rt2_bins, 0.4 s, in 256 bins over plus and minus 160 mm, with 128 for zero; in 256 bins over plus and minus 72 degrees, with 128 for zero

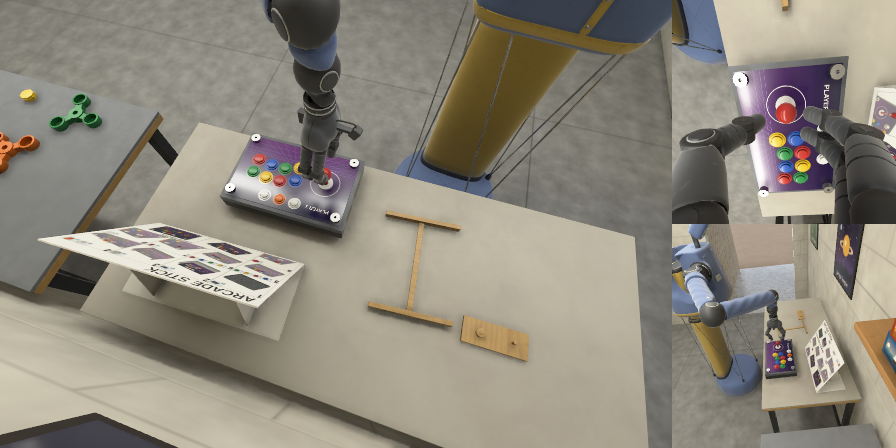R 594 -384 150, 0 0 -100, 100 -4 0, 48, tips 0 -36 176, 15 34 178, -15 34 178. Base. Camera 971 -183 765, -36 -17 -92, -40 92 -1

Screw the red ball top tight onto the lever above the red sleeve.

0 111 127 196 128 128 128 175 128 128 128 128 128 128 128 128 128 128 128 128
